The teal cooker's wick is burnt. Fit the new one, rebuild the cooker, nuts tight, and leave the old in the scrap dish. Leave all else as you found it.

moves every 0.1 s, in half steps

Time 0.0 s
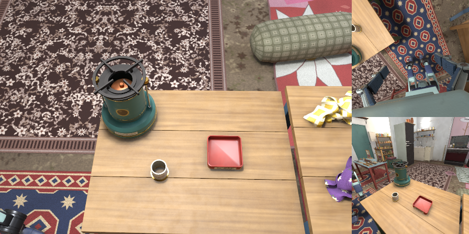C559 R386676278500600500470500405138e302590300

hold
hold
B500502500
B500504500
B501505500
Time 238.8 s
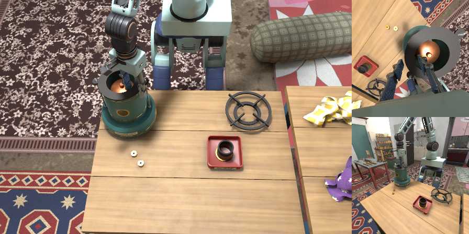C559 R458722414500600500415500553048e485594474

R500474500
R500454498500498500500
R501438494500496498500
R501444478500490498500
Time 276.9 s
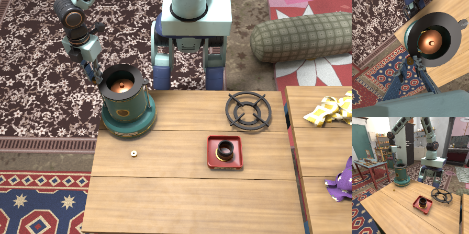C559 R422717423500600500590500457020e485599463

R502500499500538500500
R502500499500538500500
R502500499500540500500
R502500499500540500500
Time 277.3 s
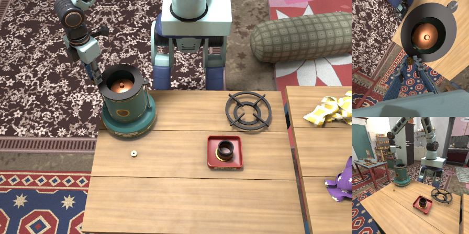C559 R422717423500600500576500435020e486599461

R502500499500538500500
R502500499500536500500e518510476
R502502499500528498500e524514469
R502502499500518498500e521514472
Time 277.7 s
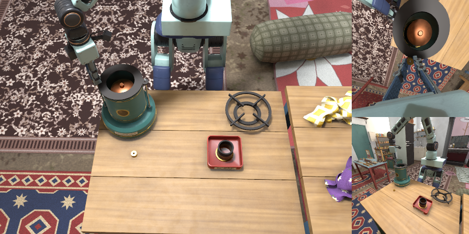C559 R422717423500600500553500415020e490601457

R502502499500514500500e519512474
R502502499500514500500e519512474
R500500500500498500500e497498503
hold
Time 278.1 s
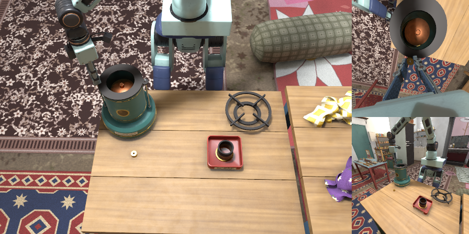C559 R422717423500600500547500412020e492602454

hold
hold
hold
R500500500500498500516
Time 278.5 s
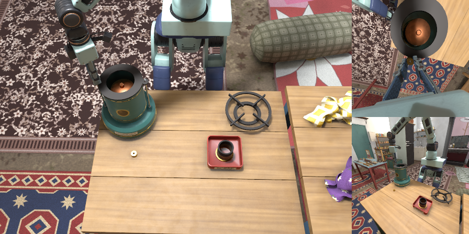C559 R422717423500600500549500413020e492602454

hold
hold
R500500500
R500498500
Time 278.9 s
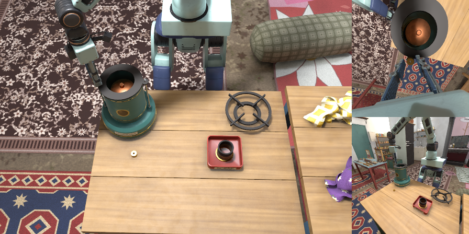C559 R422717423500600500549500413036e492602455

R500484500e510500500
R500466500e521498499
R506448493500494500500e527496499
R512438484500484500500e534496496
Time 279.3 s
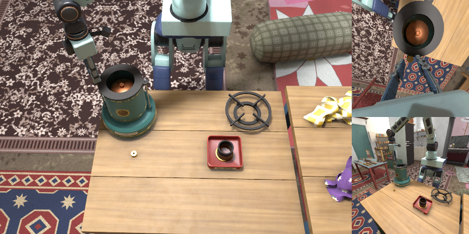C559 R423710423500600499551500414037e495601455

R526450463500460500500e532500496
R539468444502432500500
R544490433502414500500
R547508429500406498500
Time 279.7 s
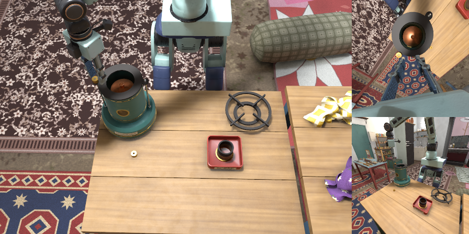C559 R430703412499600500584501445037e500601455

R546526431500402498500
R546536433498402500500e488508489
R540542438498404500500
R539550442498402500500
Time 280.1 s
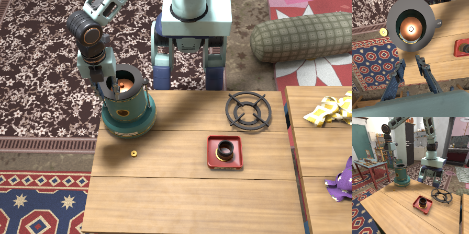C559 R440710397500600500599500517037e498603451

R536558447498402500500
R533564452498402500500
R527570457498402500500
R524574463498404500500
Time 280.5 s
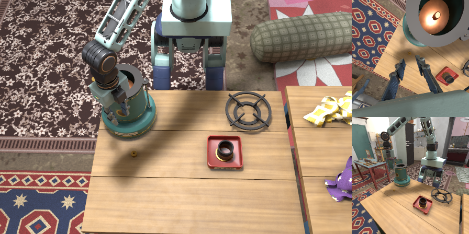C559 R447724386500600500560500580037e495609444

R520578470498404500500
R516580475498404500500
R511582482500402500500
R507584487500402500500
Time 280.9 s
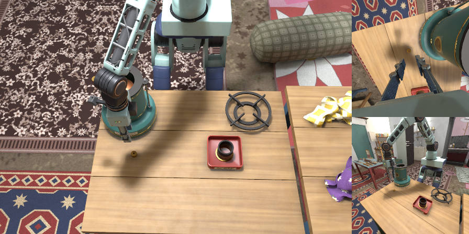C559 R451742380500600501489499599037e488617438

R504584493498404500500
R503584497498408500500
R500580498498424500500
R500572500498446500500
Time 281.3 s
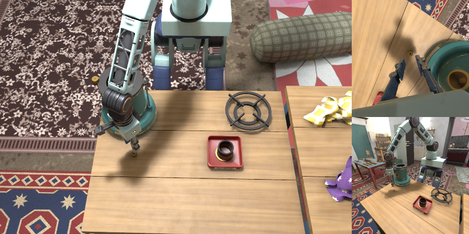C559 R451759379500600500434500575037e479627433

R500556502500468500500
R500540500500486500500
R500520498
R500506502
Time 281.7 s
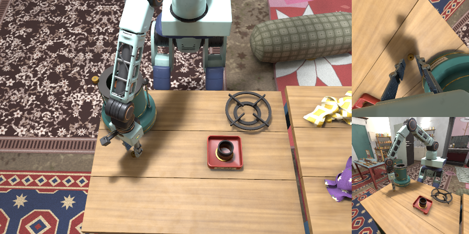C559 R451770379500600500420500560037e476633430

hold
hold
hold
R498514500
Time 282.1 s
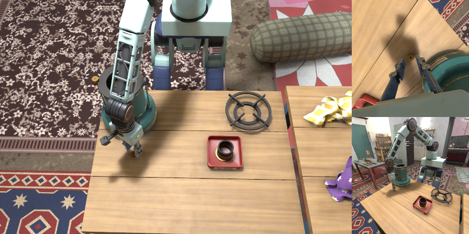C559 R451770379500600500420500560037e476632430

R496530499
R496534499
R499528498500500500464
R500516498
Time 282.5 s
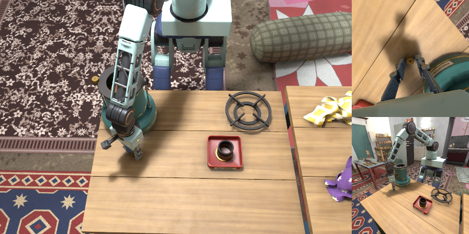C559 R451777379500600500420500560031e475637428

hold
hold
hold
hold
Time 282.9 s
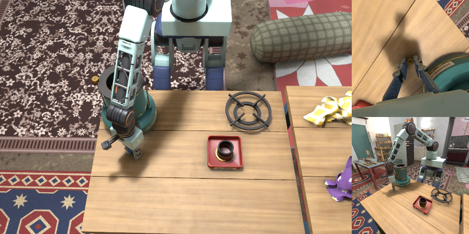C559 R451777379500600500420500560022e475638428

R500496502
R500482502
R500462500
R500434500
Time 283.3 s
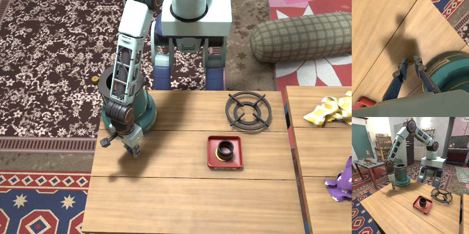C559 R451771379500600500420500560022e476635429

R500410500
R500396500
R500394502500496500500
R501400502500472500500
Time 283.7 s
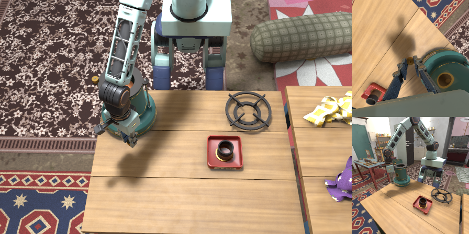C559 R451748379500600499418500557022e479621437

R502412507502444500500
R501428511502422500500
R503438513502408499500
R505442520502404499500
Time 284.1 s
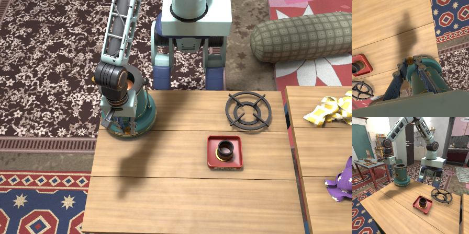C559 R451734381500600500400500507022e478612447

R508444525500404500500
R511448530500402500500e485468552
R512450534502402499500
R511454538502402499500
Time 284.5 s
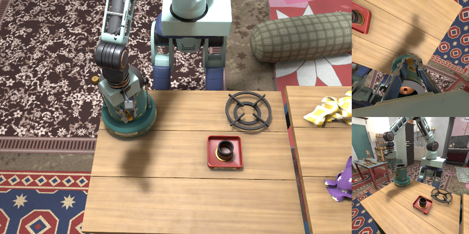C559 R454721388500600500428500431022e476605458

R513456540502402500500
R516460545500402500500
R515466547502402499500
R516470549502400499500
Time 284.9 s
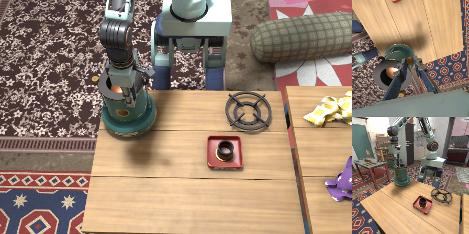C559 R457713399499600500495500400022e477598470

R518472550502402499500
R519476554502402499500
R519480556502400499500
R519486556500402498500
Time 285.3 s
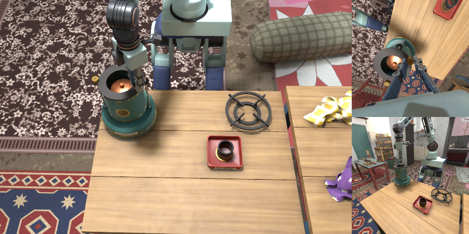C559 R462708410500600500564500423022e482593482

R517490554500408498500
R515496541502432500500
R510500525502462500500e510494519
R508504518502476499500e491500518
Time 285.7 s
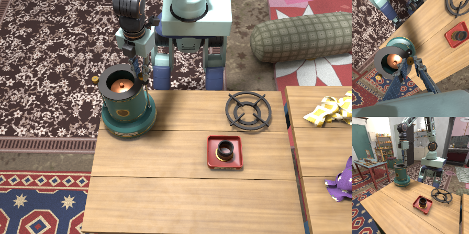C559 R465707418499600500591501458022e487590489

R505504520500478498500e473504526
R505502520500478500500e459506533
R504502517500480500500e459506531
R506510518500486498500e474504520
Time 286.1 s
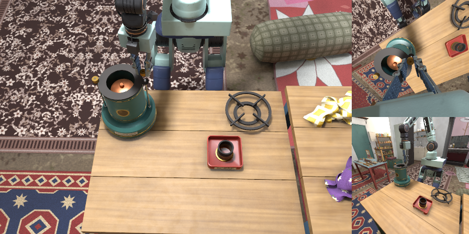C559 R466708423500600500596500473022e480591495

R507514514500492498500e485504511
R504510507e488504507
R500504502e489502503
Re493502502
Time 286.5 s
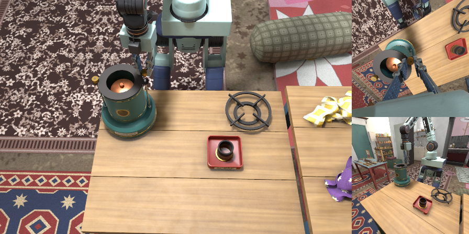C559 R467710424500600500597500475022e478592497

R500500500
hold
hold
R500500498
R500500494e486504499
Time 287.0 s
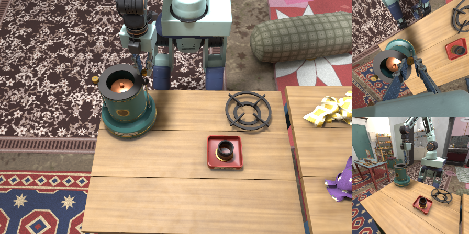C559 R467710424500600500597500475022e477592497

R498502491500500502500e478506499
R498504491e476508498
R500506492e476510496
R498506493e476510496
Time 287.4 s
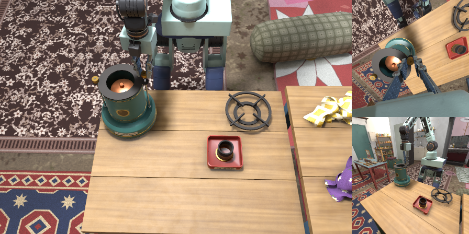C559 R467710423500600500597500475022e472594496

R497508495e478510497
R500510498e480510499
R500510498e480510499
R500510500e480510499
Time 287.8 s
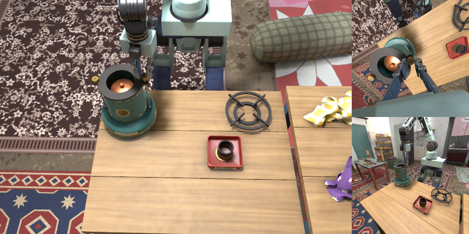C559 R466712422500600500597500475022e467596496

R500510500e480510499
R500510500e482510500
R500510500e484508498
R498510500
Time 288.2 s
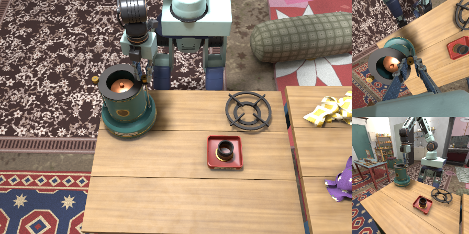C559 R466715422500600500597500475022e463598495

R500510500
R500510500
R500500500
hold
